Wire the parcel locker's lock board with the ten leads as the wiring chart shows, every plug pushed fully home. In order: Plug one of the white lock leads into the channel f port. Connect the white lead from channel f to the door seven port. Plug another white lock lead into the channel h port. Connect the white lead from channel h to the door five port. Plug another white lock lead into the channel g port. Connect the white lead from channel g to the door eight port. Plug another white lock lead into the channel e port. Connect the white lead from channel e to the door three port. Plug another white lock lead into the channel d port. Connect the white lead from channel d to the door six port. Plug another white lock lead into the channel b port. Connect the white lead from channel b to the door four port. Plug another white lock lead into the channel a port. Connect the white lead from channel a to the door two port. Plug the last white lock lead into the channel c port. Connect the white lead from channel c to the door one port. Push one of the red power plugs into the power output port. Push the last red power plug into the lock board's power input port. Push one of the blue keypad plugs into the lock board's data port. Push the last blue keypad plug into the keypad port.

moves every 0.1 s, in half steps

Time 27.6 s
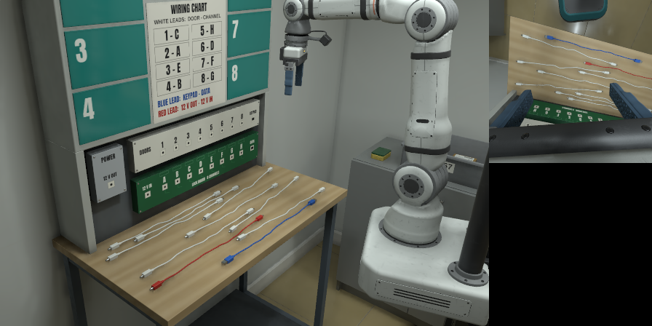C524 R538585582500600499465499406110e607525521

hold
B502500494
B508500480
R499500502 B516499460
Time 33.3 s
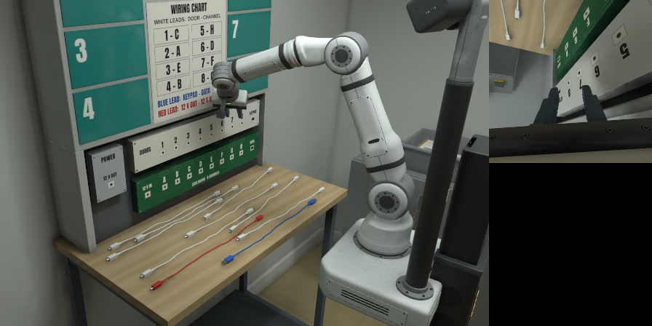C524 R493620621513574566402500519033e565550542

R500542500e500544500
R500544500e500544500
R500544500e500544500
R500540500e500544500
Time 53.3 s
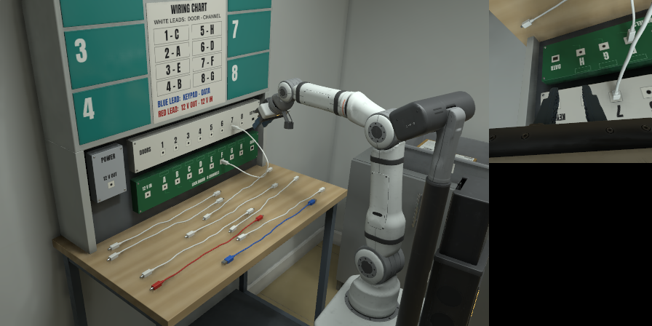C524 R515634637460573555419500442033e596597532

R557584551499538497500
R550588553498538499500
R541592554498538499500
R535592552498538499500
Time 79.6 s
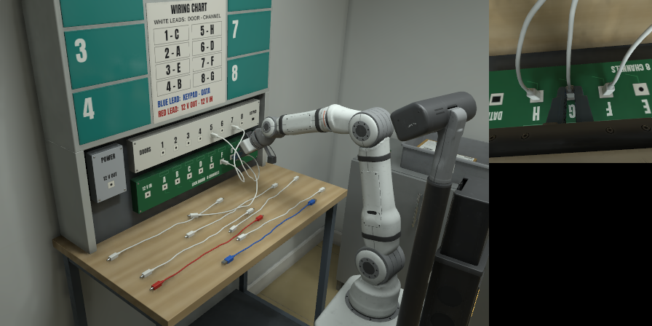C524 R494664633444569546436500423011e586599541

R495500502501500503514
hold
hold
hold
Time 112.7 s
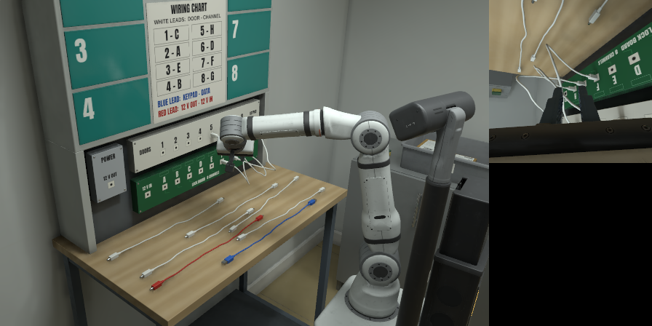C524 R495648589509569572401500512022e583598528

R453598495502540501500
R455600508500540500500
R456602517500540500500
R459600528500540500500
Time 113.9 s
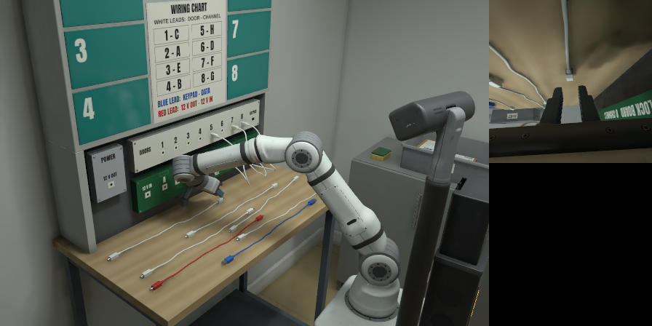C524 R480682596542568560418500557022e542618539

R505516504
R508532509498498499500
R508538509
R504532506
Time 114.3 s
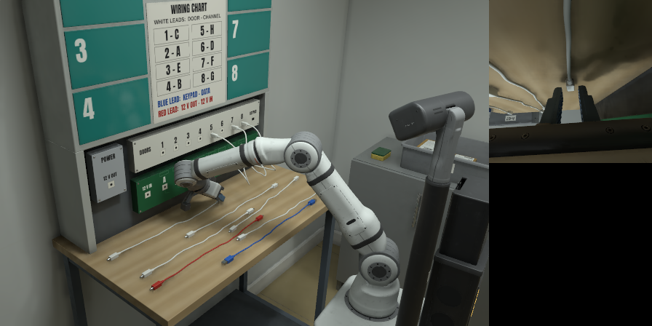C524 R481688597542568560417501556022e542618540

R502518501
hold
hold
R500500500500500500478
hold
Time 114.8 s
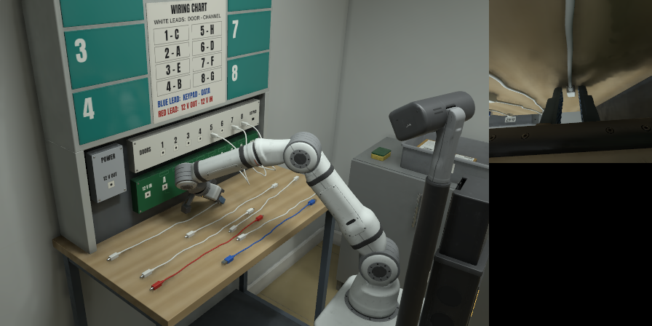C524 R481689597542568560417501556022e541618540

hold
hold
hold
hold
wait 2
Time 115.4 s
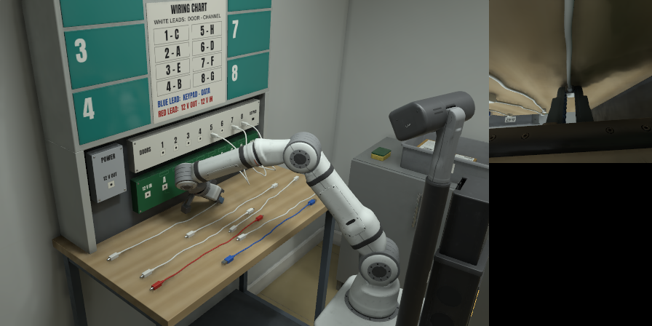C524 R481689597542568560417501556011e541618540

R502476501
R503448499500496500500
R510420491500484500500
R518410483500472500500
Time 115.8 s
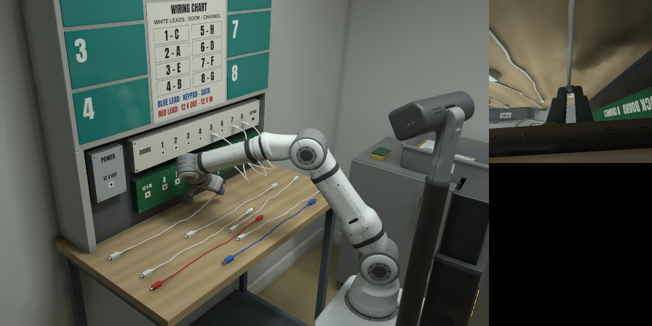C524 R483678596537568563414501550011e545615538

R530414474502464501500
R536428470500462500500
R541444465500460500500
R546456465500460500500
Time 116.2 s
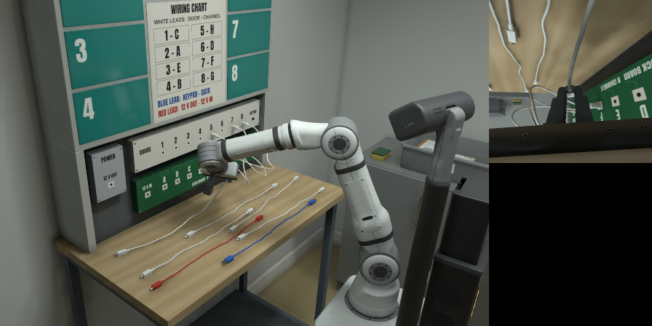C524 R490665590519568571403500525011e564604532

R550470466500460500500
R548482470498462499500
R547490474498462499500
R548496476500460500500
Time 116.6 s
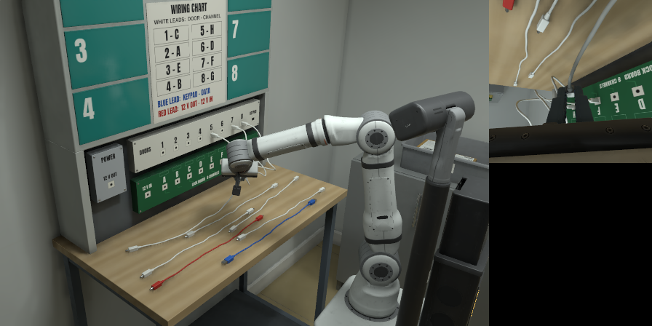C524 R500662585499568573400500498011e586598526

R548502478500460500500
R544506483500460500500
R533508490498462499500
R524506498498462499500
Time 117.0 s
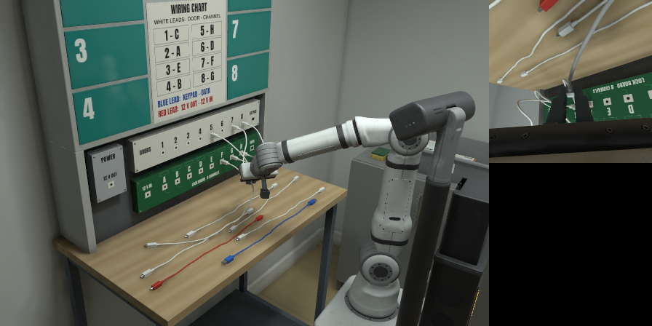C524 R507663582481568571404500473011e605596523

R511504504500460500500
R501504511500460500500
R488504517500460500500
R477504524498460499500
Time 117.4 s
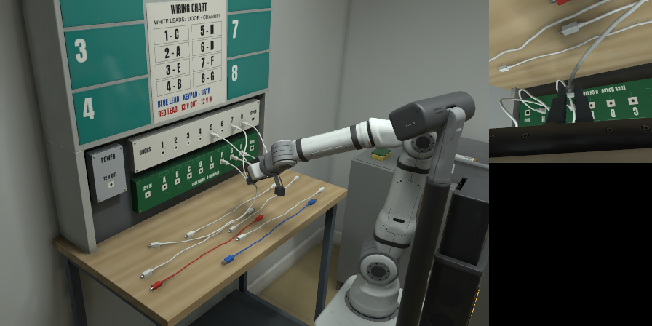C524 R508664584462568562415500448011e614597520

R468502531500460500500
R456502542500462500500
R436502557500468500500
R422500568502474501500
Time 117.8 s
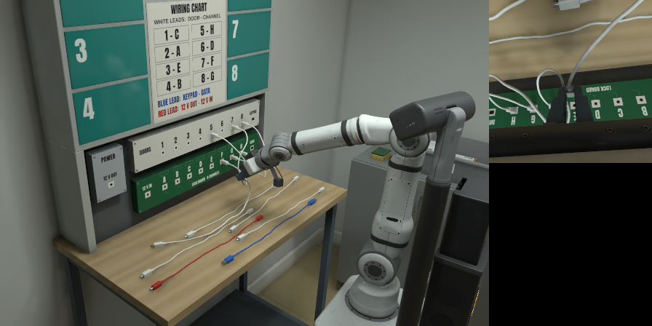C524 R497664593446569549432500426011e607597521

R417500571
R424500567502494501500
R443502557
R464500545
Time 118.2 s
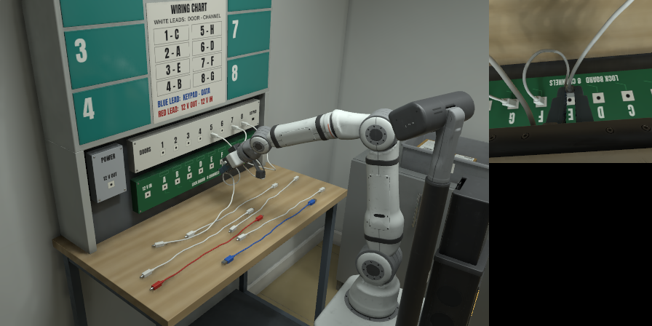C524 R483665606444568547436500423011e591597530

R483498524
hold
hold
hold
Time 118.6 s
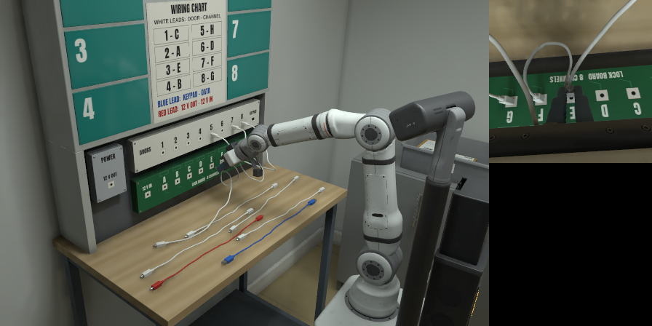C524 R481664608444568547436500423011e588598532

R500500500
hold
R499500502
R490500509
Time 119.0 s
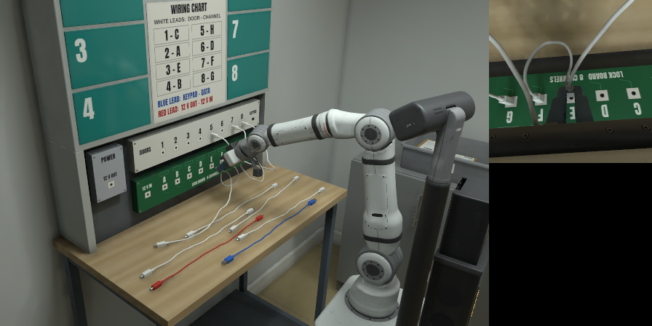C524 R481664608444568547436500423011e588598532

R481500519501500503500
R478500522
R482500517
R485498514
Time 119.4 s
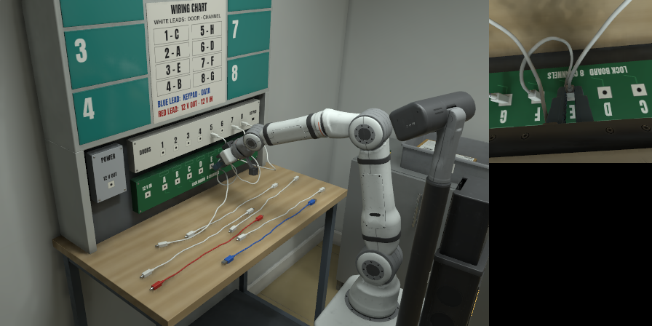C524 R478664611443568547436500423011e585598535

R484500516
R482502517
R478502520
hold
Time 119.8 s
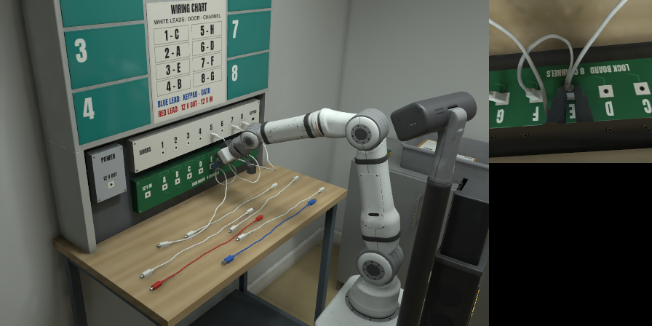C524 R476664612444569546436500423011e583599536

R484502516
hold
hold
hold
R490502509
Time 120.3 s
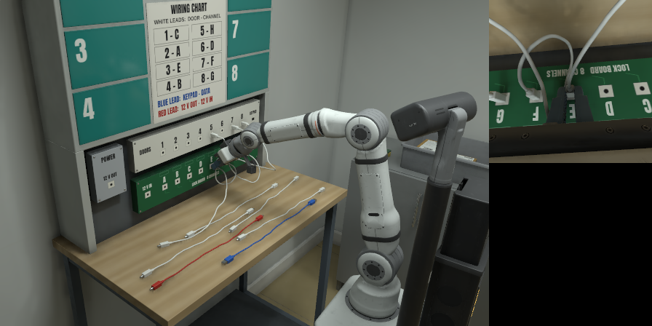C524 R476664612444569546436500423011e582599537

R496500505503500503511
R497500503
hold
hold
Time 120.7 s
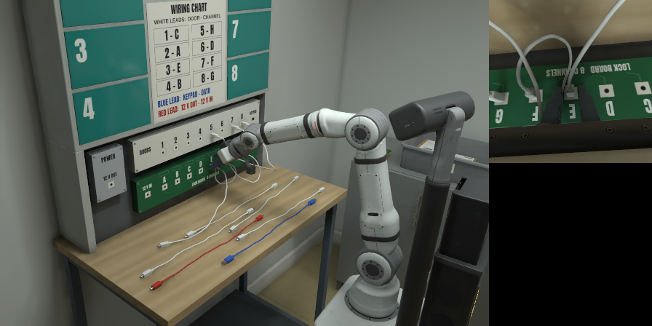C524 R476664613443568547436500423022e583599536

R503498499
R511484491
R524470479
R548472459
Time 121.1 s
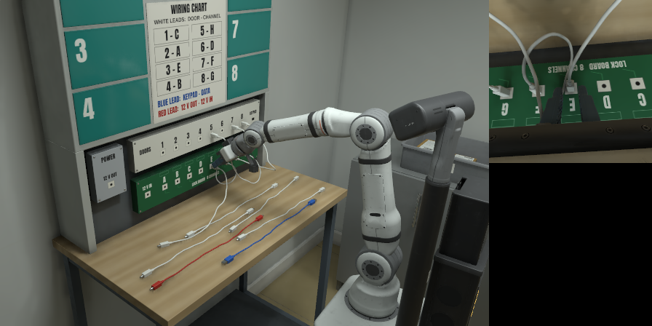C524 R478661611443567547436500423022e586598534

R565486444
R579496434
R584498427499500497500
R587498424497498497500
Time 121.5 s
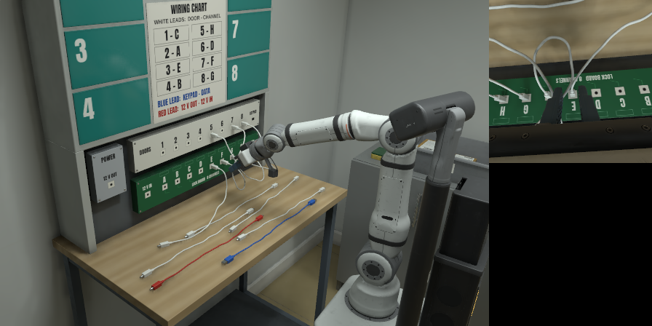C524 R495660597443568547436500423022e602596524

R587496424497494497500
R583490425499486497500
R568482424499478497500
R530476424497470497500
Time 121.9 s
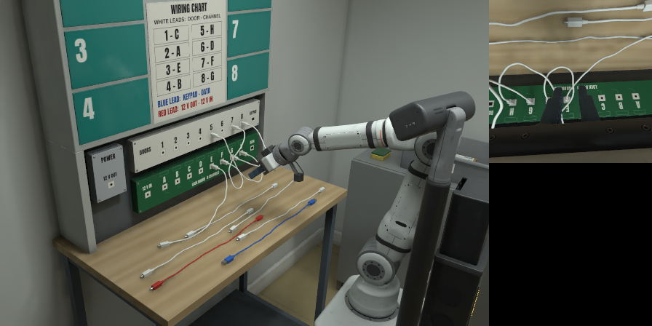C524 R509658584440568542443500418022e621599512

R490476425497462497500
R453482421498460495500
R435486412499460496500
R423492408499460497500
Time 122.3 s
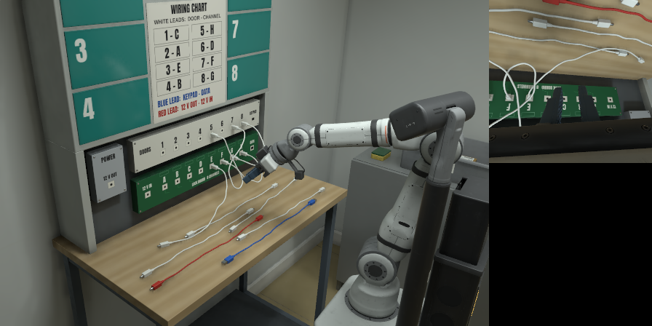C524 R504654567434571525466501406022e624600512

R417500408497460497500
R412508411497460497500
R408514416499462497500
R406522424499462497500
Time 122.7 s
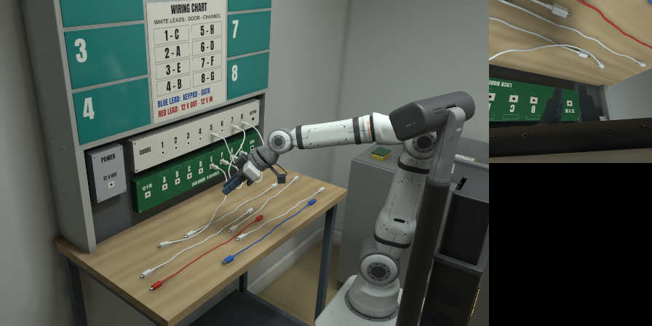C524 R485656548431572504494500400022e615597520

R405532432499462497500
R402544441499462497500
R400550451499462497500
R401558462501464498500
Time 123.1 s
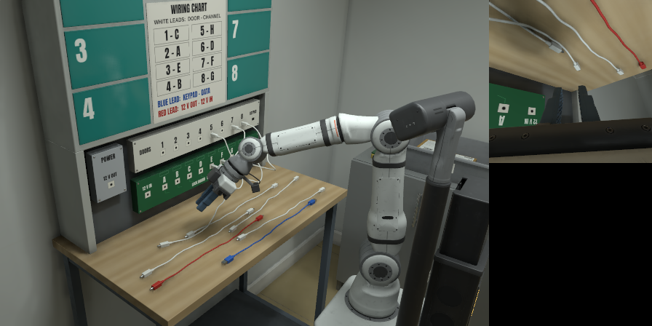C524 R466664537434574487520500402022e595597525

R405564470500466500500
R414570473500468500500
R423570478500472500500
R441560482500476500500
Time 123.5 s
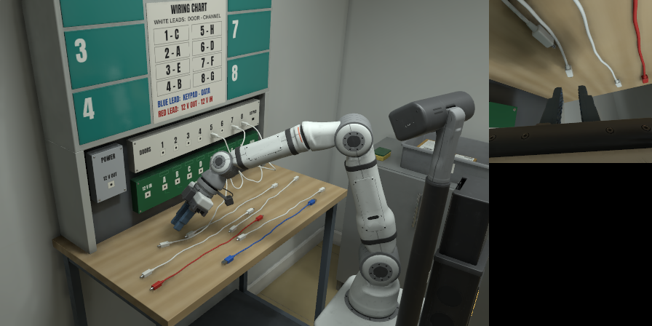C524 R451676532439575475538500407022e573601529

R458542488499482502500
R479522493499490502500
R492508497
hold
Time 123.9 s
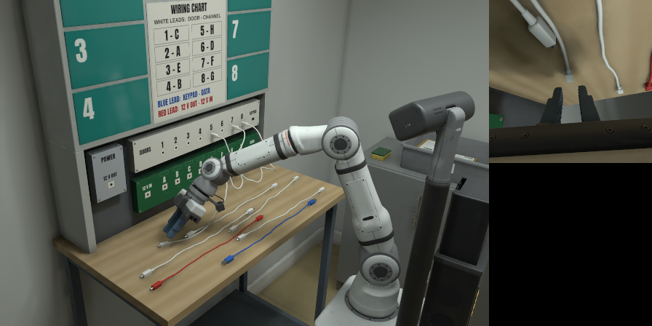C524 R446682530440574470546500411022e565604531

hold
hold
R492518497
R487536495498502499500
R487544494
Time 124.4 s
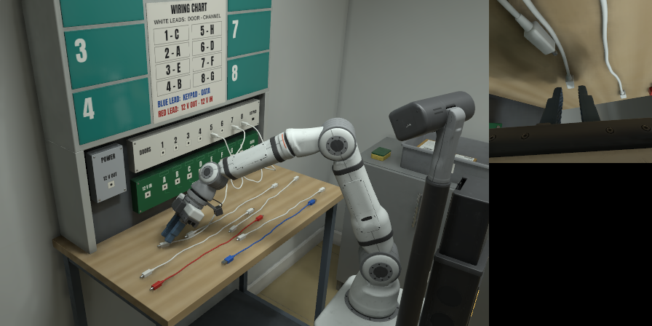C524 R444686529440574470545499411022e562605531

R495532496
R501518498
hold
hold
R500500500500500500478
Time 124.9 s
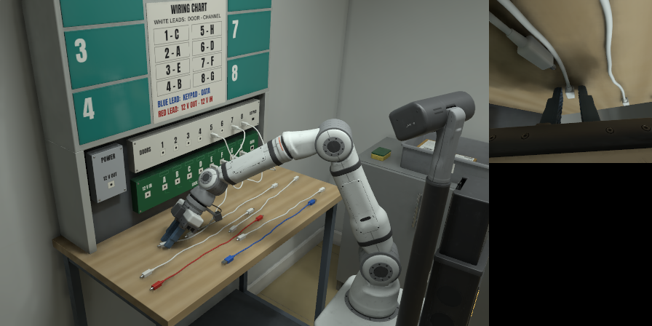C524 R444690529440574470545499411022e560606532

hold
hold
hold
hold
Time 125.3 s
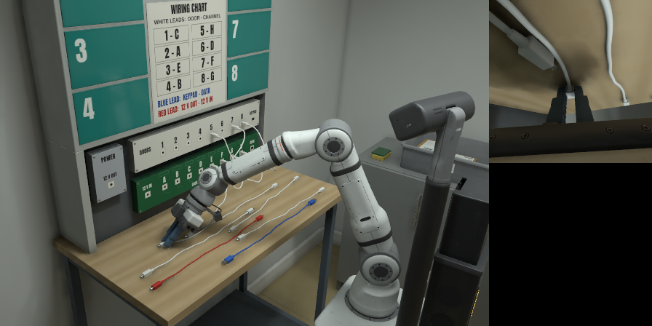C524 R444690529440574470545499410011e560606532

hold
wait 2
R500478500
R501452503500504500500
R512424508500514500500
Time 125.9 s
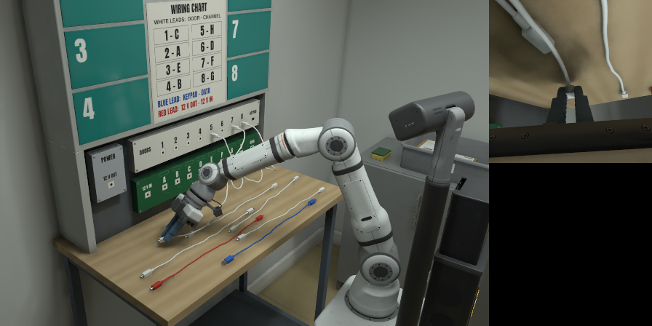C524 R444685529440574470544499410011e562605531

R525412515500526500500
R537404521502534501500
R545408528502538501500
R551416536499538502500
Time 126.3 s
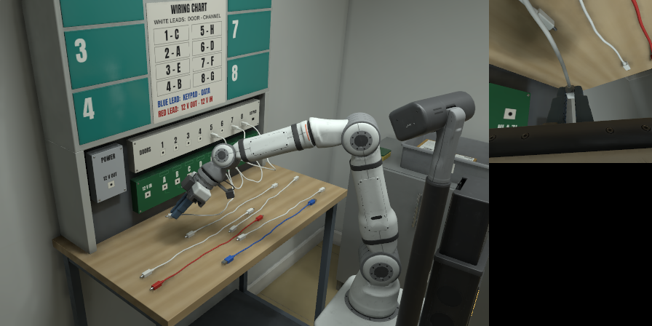C524 R452665534434574486521500402011e576600528

R554422541499538502500
R553428548500538500500
R554434552500540500500
R552442560500540500500
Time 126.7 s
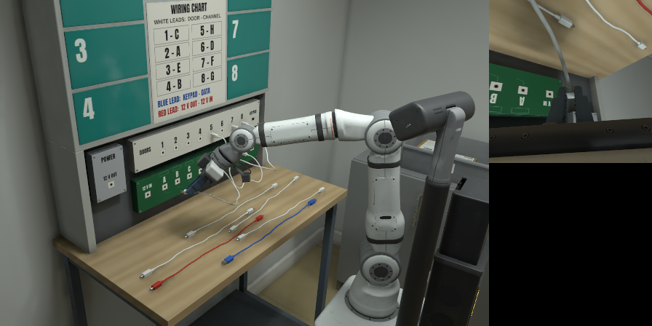C524 R462651544432573504494500400011e591597526

R552446564500538500500
R548452569500538500500
R544456576500538500500
R534462579502540501500
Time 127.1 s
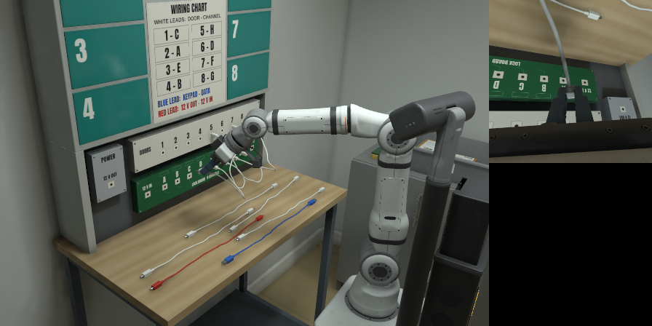C524 R471643557435573519471499404011e599596524

R523468582502540501500
R507474585500538500500
R493478589500538500500
R472486588502534501500
